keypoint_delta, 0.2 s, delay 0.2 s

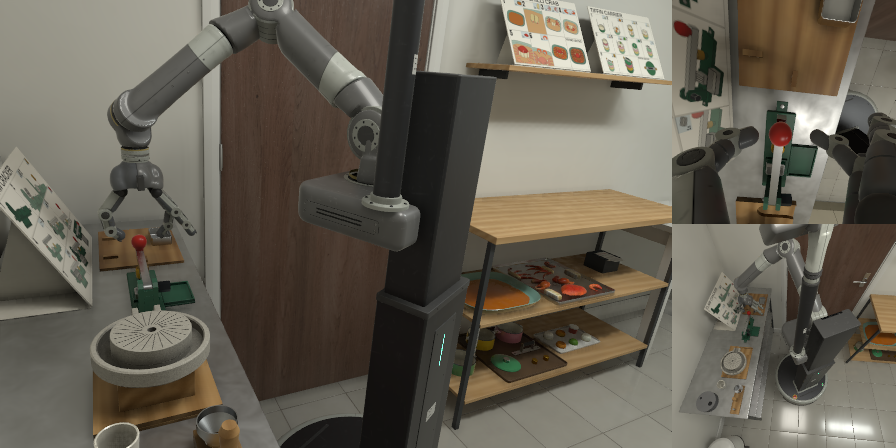R -434 418 1055, 0 100 1, 87 0 49, 67, tips 0 -45 169, 30 113 167, 0 45 174, -30 112 167. Base. Camera 529, 3 32 95, 100 -8 0

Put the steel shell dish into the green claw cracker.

R491486557497499440505500557t500479507i500512490m500521504r500512491 B500500500
